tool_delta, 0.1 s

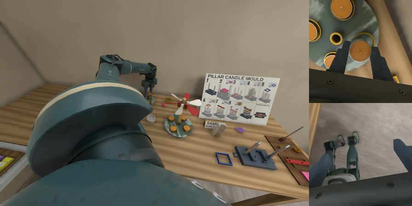R 480 61 -161, 0 100 0, 49 0 -87, 110. L -49 477 690, -12 98 16, 79 0 61, 36. Base. Head 61 41. Camera 1357, 0 65 76, 100 0 0

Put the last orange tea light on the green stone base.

R500500500 L501510518499501505496
